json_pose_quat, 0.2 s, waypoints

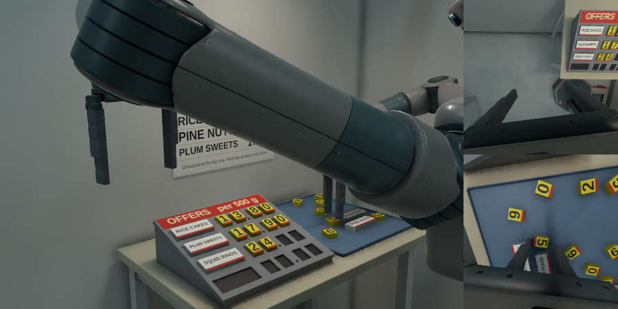R 553 -336 46, 0 -1 -100, 90 -43 0, 50. L 500 417 336, 0 0 -100, 0 -100 0, 128. Base. Camera -121 850 510, 67 -72 -20, -73 -68 -2
{"right": {"position": [0.553, -0.336, 0.046], "rotation": [0.002, 0.844, 0.536, -0.001], "gripper": 0.050}, "left": {"position": [0.500, 0.417, 0.336], "rotation": [0.001, 1.000, 0.000, -0.001], "gripper": 0.128}, "base": [0.000, 0.000, 0.000]}

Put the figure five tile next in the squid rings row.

{"right": {"position": [0.553, -0.335, 0.040], "rotation": [0.003, 0.844, 0.536, 0.000]}, "left": {"rotation": [0.000, 1.000, 0.000, 0.000]}}
